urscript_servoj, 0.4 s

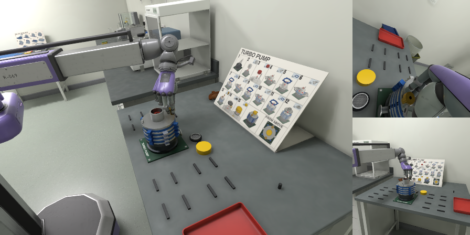R joints 25 91 266 -35 -104 108, 657 -399 154, 0 0 -100, -74 -68 0, 20, tips 13 29 122, 24 64 123, 6 64 122, -8 30 75, -17 31 66. Torso joints 689. Base. Camera 359 -954 516, 41 73 -54, 83 -55 -11
servoj([0.4314, 1.5928, 0.266, -0.6107, -1.8194, 1.8810])
rq_move(200)
set_thumb([0.013, 0.029, 0.122])
set_index([0.024, 0.064, 0.123])
set_middle([0.006, 0.064, 0.122])
set_ring([-0.008, 0.030, 0.075])
set_little([-0.017, 0.031, 0.066])
set_torso([0.689])
set_base([0.000, 0.000, 0.0000])

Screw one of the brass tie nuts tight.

servoj([0.4326, 1.5928, 0.268, -0.6077, -1.8311, 1.8869])
rq_move(187)
set_thumb([0.014, 0.028, 0.121])
set_index([0.024, 0.067, 0.122])
set_middle([0.005, 0.067, 0.121])
set_little([-0.018, 0.031, 0.066])
set_base([0.000, 0.000, 0.0001])
